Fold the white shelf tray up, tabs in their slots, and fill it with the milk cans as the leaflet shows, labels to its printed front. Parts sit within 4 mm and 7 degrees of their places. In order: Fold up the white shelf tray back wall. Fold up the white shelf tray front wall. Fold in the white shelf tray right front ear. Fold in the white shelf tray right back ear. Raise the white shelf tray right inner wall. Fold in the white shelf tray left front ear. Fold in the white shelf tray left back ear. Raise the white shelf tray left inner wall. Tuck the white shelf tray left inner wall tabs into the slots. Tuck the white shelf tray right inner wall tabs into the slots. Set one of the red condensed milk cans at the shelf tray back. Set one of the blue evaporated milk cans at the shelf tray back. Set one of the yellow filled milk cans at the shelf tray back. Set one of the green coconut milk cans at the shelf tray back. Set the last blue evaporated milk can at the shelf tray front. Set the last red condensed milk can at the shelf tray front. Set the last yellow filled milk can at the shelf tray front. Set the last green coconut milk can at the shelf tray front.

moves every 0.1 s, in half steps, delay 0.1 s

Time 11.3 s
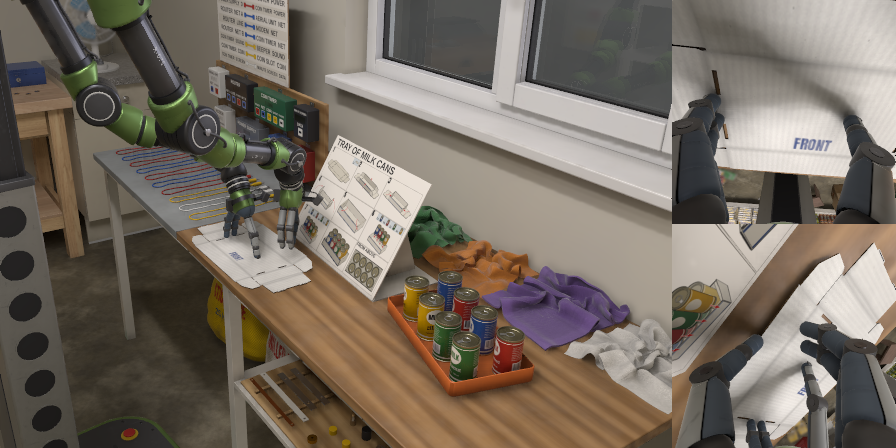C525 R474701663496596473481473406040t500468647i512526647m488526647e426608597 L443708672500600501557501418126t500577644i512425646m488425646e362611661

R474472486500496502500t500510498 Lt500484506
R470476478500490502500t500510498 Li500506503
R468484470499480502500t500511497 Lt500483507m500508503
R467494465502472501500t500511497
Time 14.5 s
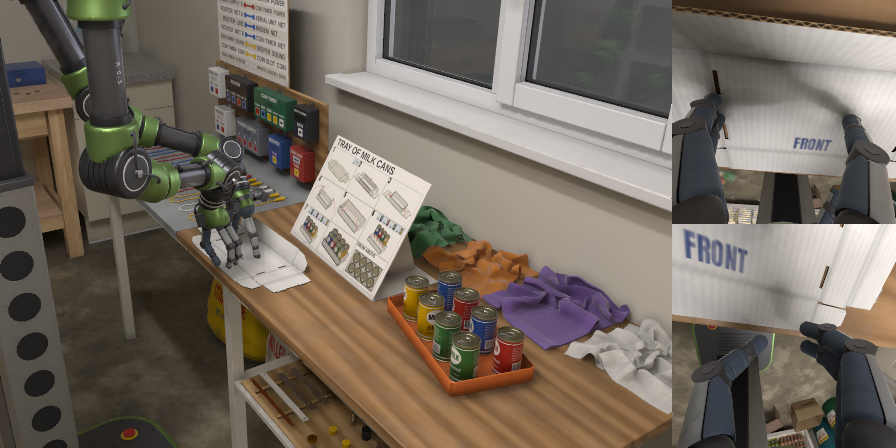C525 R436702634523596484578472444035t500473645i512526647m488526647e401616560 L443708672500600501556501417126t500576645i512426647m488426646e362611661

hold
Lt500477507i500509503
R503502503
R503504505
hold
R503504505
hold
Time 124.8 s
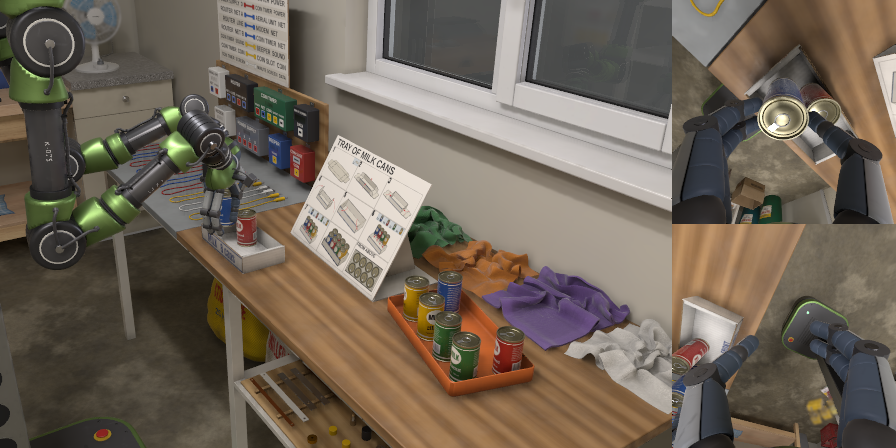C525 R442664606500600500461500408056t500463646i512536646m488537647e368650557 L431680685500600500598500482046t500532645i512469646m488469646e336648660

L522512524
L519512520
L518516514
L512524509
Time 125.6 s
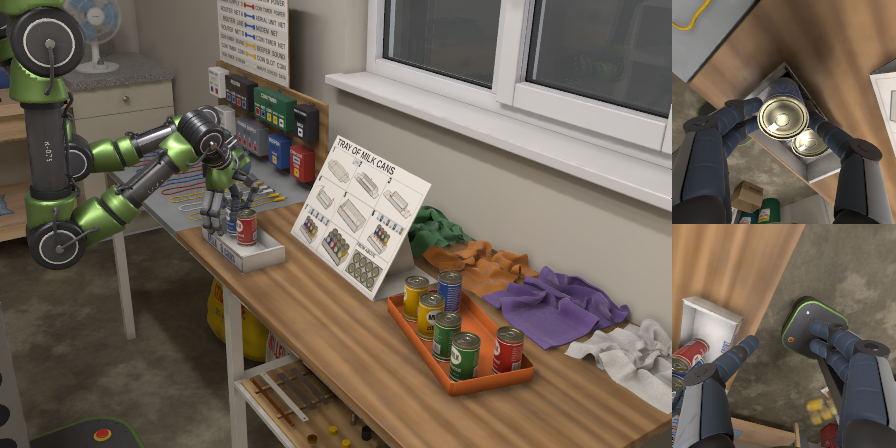C525 R442664606500600500461500408056t500463646i512536646m488537647e368650557 L436688689500600500598500482046t500532645i512469646m488469646e340647662

hold
hold
hold
hold
hold
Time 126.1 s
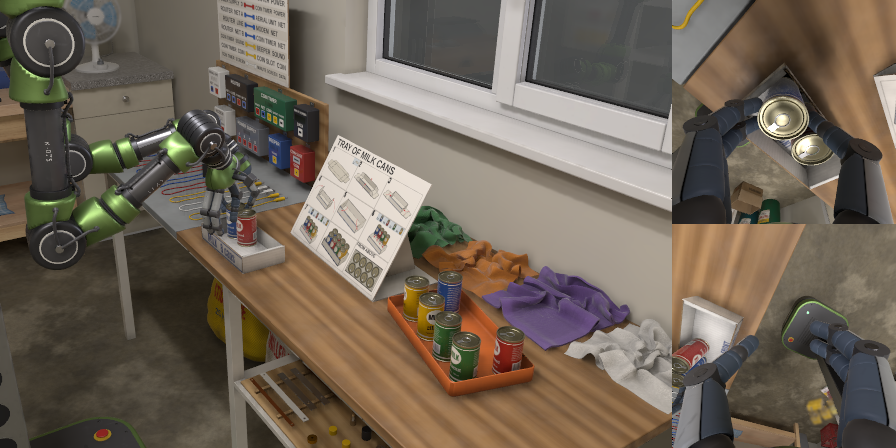C525 R442664606500600500461500408056t500463646i512536646m488537647e368650557 L436690690500600500598500482047t500533645i512469646m488469646e339647662

L498500499
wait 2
L498502499t500492499i500507499m500507499
Lt500500501i500500501m500500501
Lt500501500i500499500m500498500
Lt500502500i500497500m500497500
Lt500503499i500497499m500497499
Li500497500
Lm500498500
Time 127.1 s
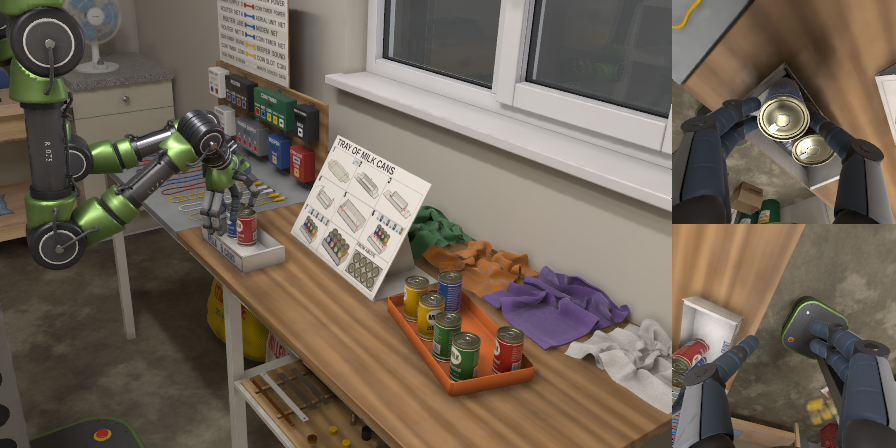C525 R442664606500600500461500408056t500463646i512536646m488537647e368650557 L436690689500600500598500482053t500536645i512466646m488465646e339647662

Lt500501500
L498486500
L498464500i500499500m500499500
L496442501500510500500
L488428501500530500500
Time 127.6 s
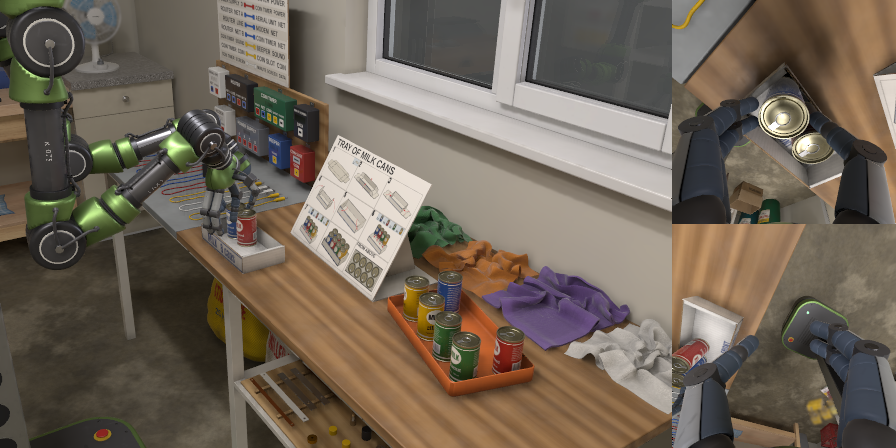C525 R442664606500600500461500408056t500463646i512536646m488537647e368650557 L436687689500600500598500482056t500537645i512464646m488464646e340646662

L478434501502556500500
L467452502501582498500
L459472501509596488500
L455484502518600473500
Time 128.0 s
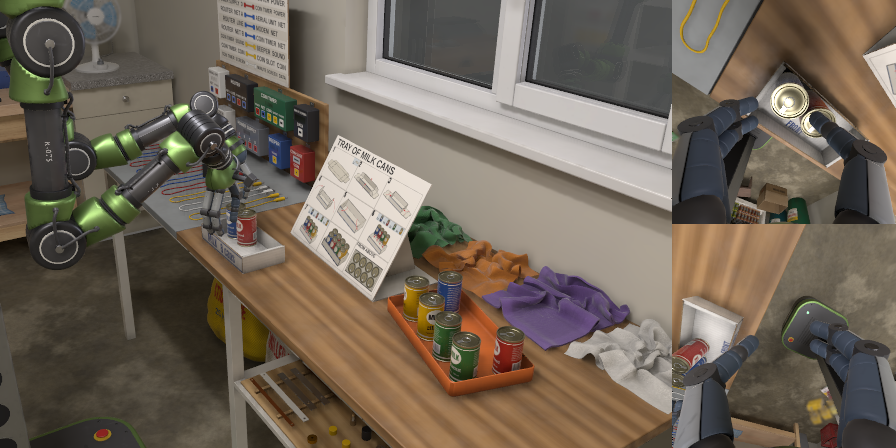C525 R442664606500600500461500408056t500463646i512536646m488537647e368650557 L433677690501600501587500451056t500537645i512464646m488464646e341646664

L455490500529596458500
R496498499 L459490499539590448500
L459492499547584446500
L459492499556582448500
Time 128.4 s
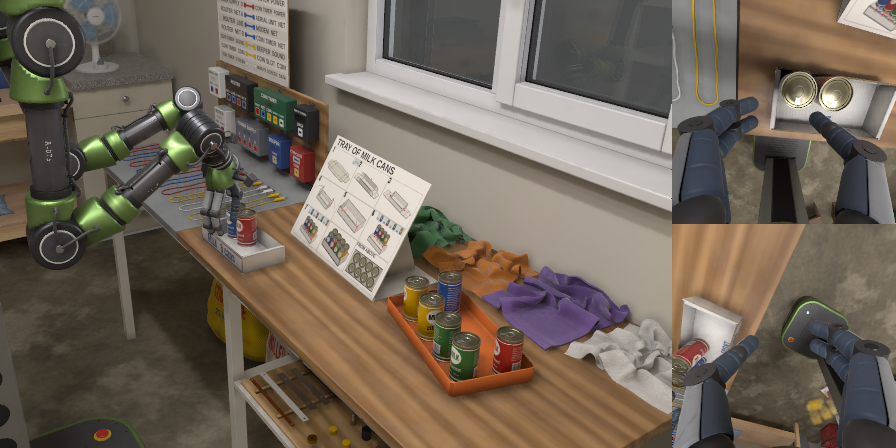C525 R442664606500600500461500408056t500463646i512536646m488537647e368650556 L426676691528595511548496412056t500537645i512464646m488464646e328649660

L459492499564582456500
L459492499570582467500
L459492501575582480500
L457490502580580491500
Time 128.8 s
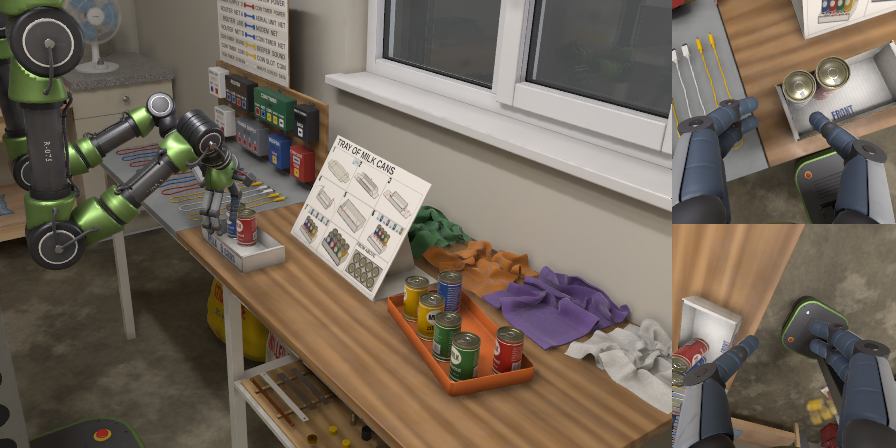C525 R442664606500600500461500408056t500463646i512536646m488537647e368650557 L420674691558579523506524403056t500537645i512464646m488464646e315651653

L457490500581578504500
L455488500581576514500
L455488502582576524500
L457488502581574530500
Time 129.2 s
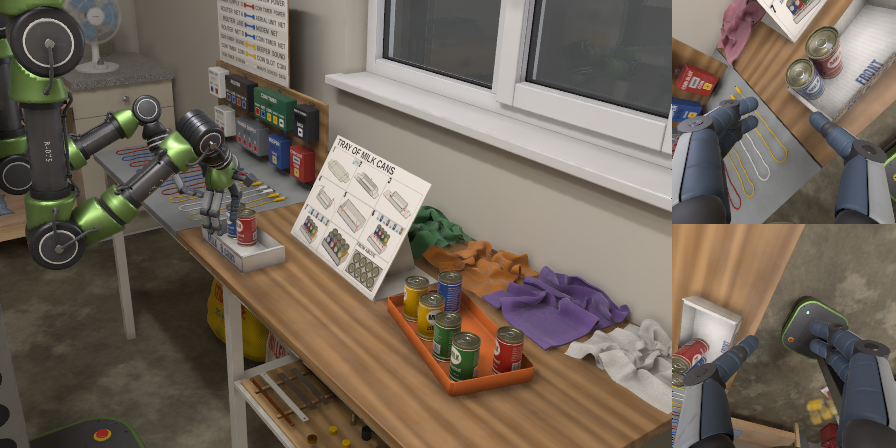C525 R442664606500600500461500408056t500463646i512536646m488537647e368650557 L413672692568567528466564431056t500537645i512464646m488464646e309651649

L457488502580572535500
L455488502581572536500
L455486502579572537500
L453488503579572539500
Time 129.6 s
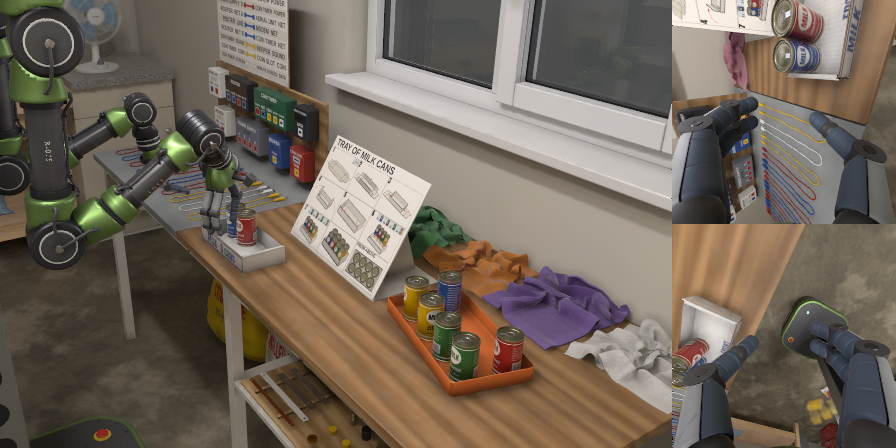C525 R442664607500600500461500408056t500463646i512536646m488537647e368650557 L406671692568567530434574486056t500537645i512464646m488464646e304650648

L455486502578572541500
L456488504575574546500
L456486504568574552500
L458486504561576560500
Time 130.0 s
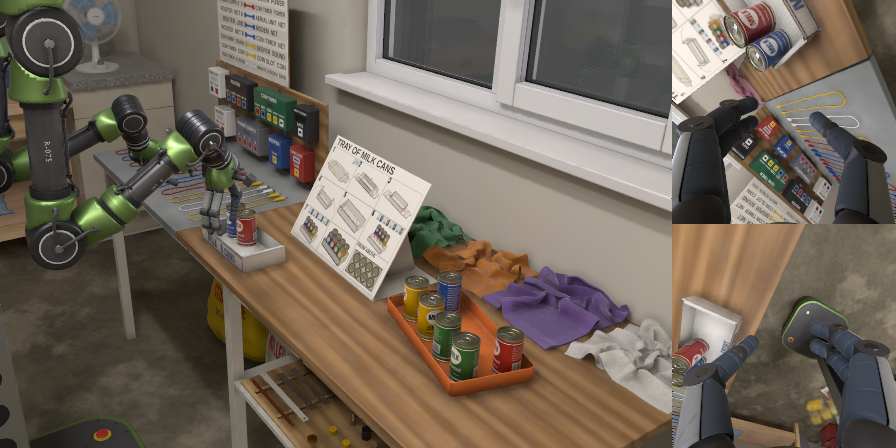C525 R442664606500600500461500408056t500463646i512536646m488537647e368650557 L399669693565569531426550545056t500537645i512464646m488464646e296649647

L460486505550576564500
L462486505539578571500
L462488505528580574500
L464486504516582574500
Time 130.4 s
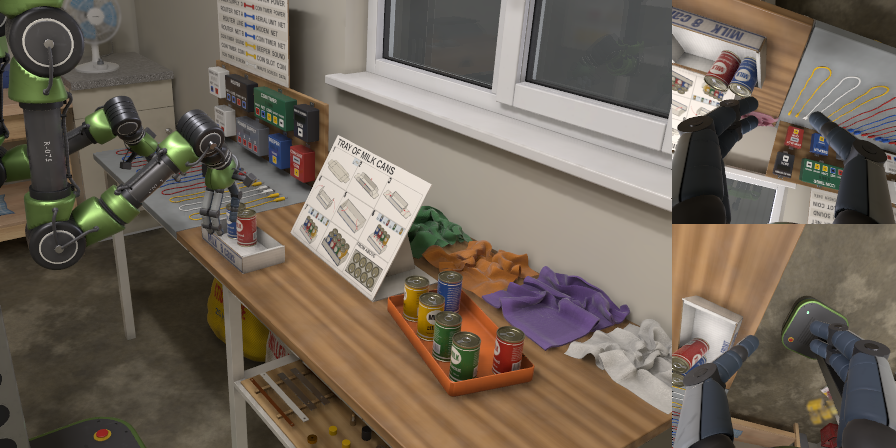C525 R442664607500600500461500408056t500463646i512536646m488537647e368650557 L393667694550582526445507584056t500537645i512464646m488464646e295649648

L466488506505584575500
L467488508495586573500
L467488508491586566500
L468488505486584555500
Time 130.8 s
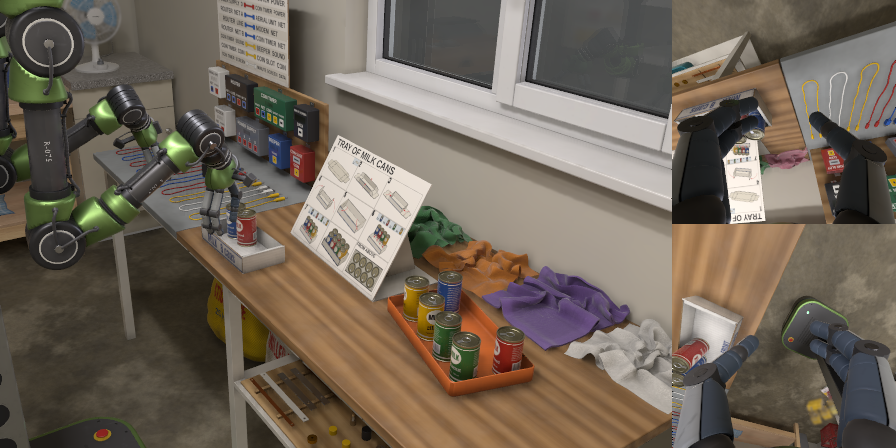C525 R442664606500600500461500408056t500463646i512536646m488537647e368650557 L387665694521597511492491599056t500537645i512464646m488464646e303650648

L470490505489578540500
L472490504493566524500
L478492503496548511500
L485496499499528504500
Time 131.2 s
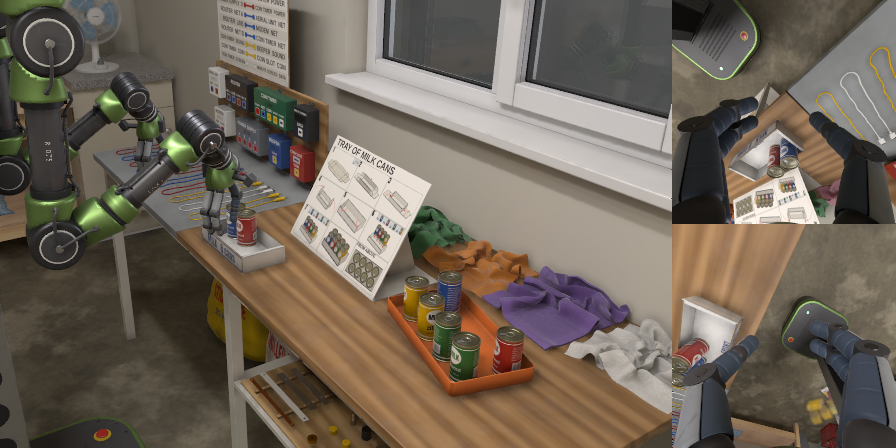C525 R442664607500600500461500408056t500463646i512536646m488537647e368650557 L382664695501600501535499594056t500537645i512464646m488464646e306650648

hold
hold
hold
hold
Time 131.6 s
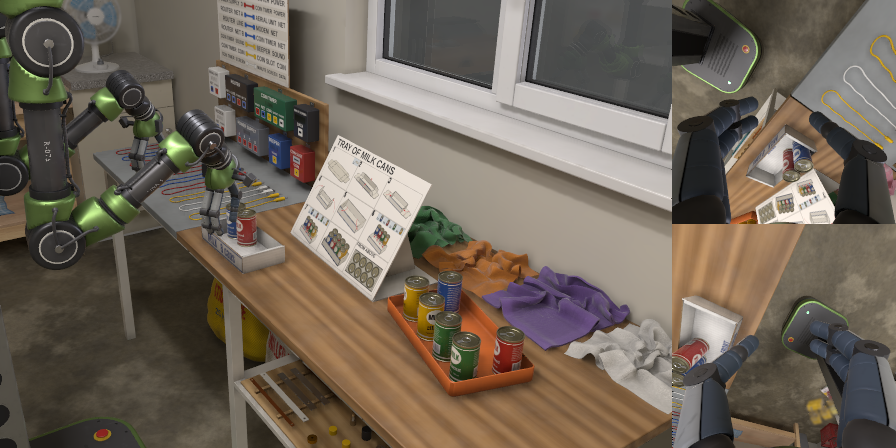C525 R442664607500600500461500408056t500463646i512536646m488537647e368650557 L381664695500600500543500590056t500537645i512464646m488464646e305650648

B500498500
B500493500
B501486500
B501478500
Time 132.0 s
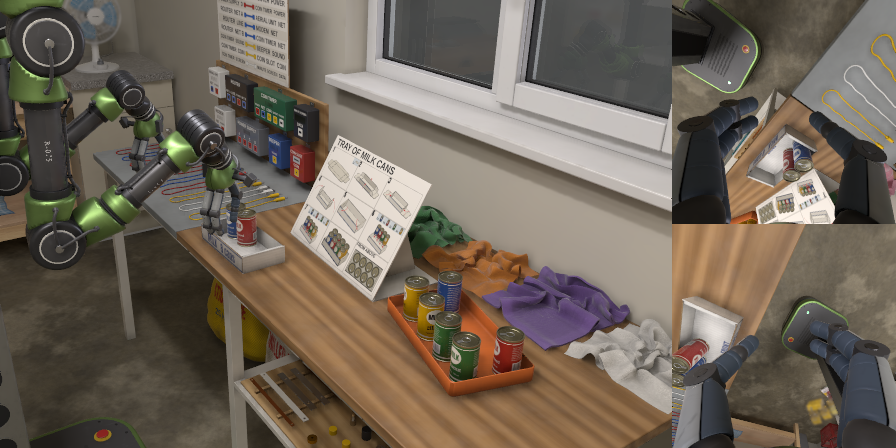C525 R442663606500600500461500408056t500463646i512536646m488537647e370650554 L381664694500600500543500590056t500537645i512464646m488464646e307650645

L503498493500500500500 B501471499
B501464499
B502458499
L500498498 B502452499
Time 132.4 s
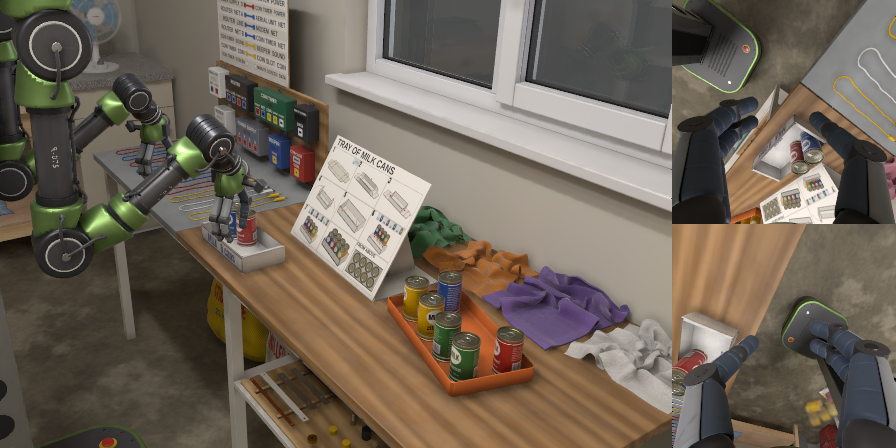C525 R451663594500600500461500408056t500463646i512536646m488537647e379650542 L390664683500600500543500590056t500537645i512464646m488464646e316650633

B502447499
B502443499
B503439499
B503436499
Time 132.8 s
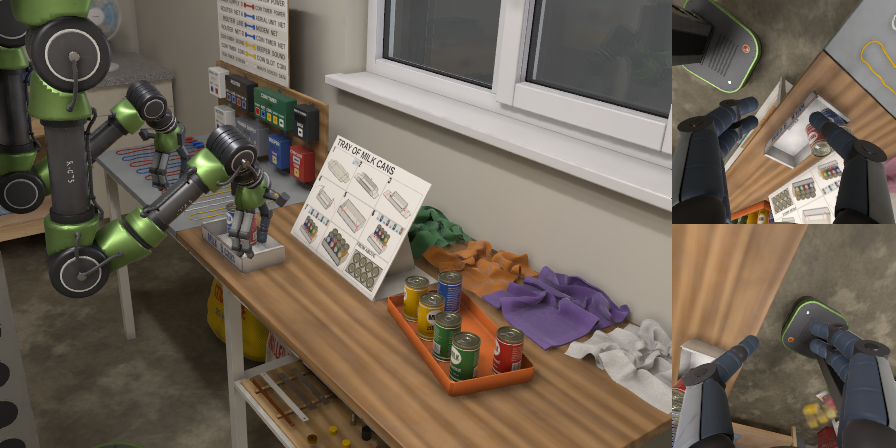C525 R465663575500600500460500408056t500463646i512536646m488537647e393650522 L404664664500600500543500590056t500537645i512464646m488464646e331650614

B503434499
B502432499
B502431499
B503431499
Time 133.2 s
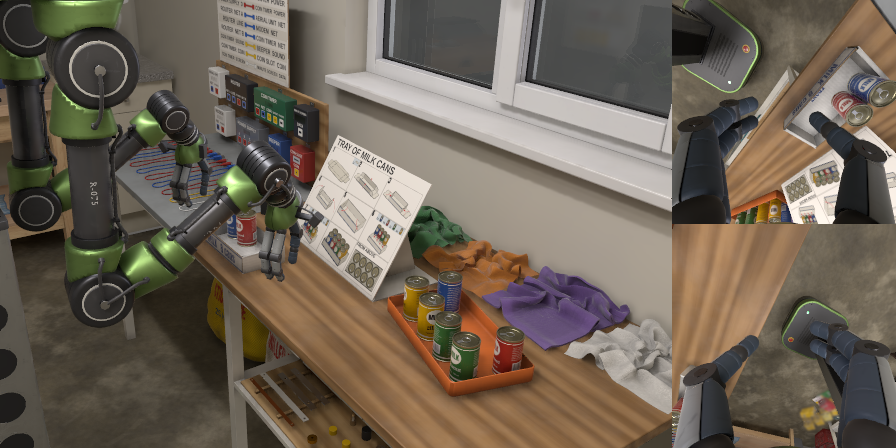C525 R483664550500600500460500408056t500463646i512536646m488537647e411650498 L422664640500600500544500590056t500537645i512464646m488464646e348650590

B503432499
B503434499
B502437499
B502441499
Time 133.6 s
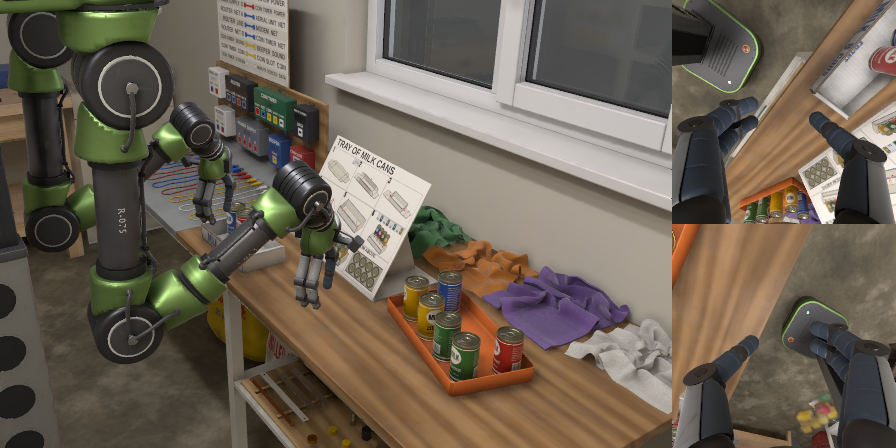C525 R500664526500600500460500408056t500463646i512536646m488537647e428650474 L440664615500600500544500590056t500537645i512464646m488464646e366650566

B502444499
B502449499
B502454499
B502460499
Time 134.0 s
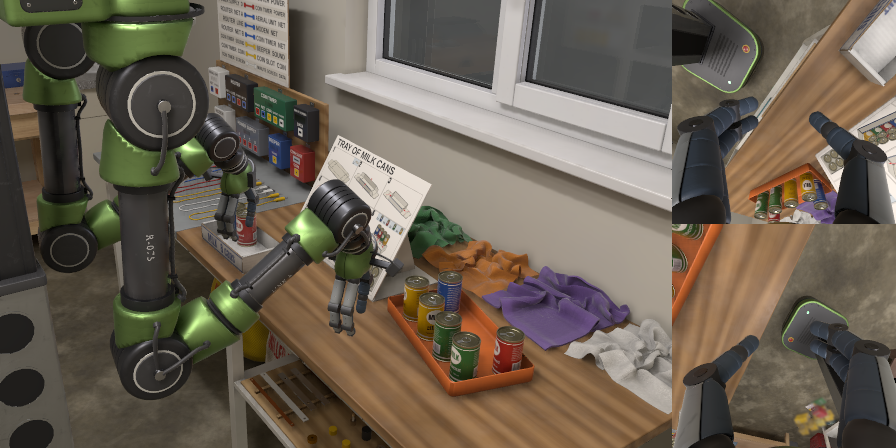C525 R514664506500600500460500409056t500463646i512536646m488537647e441650456 L454664596500600500544500590056t500537645i512464646m488464646e379650548

B502467500
B501474500
B500481500
B500488499
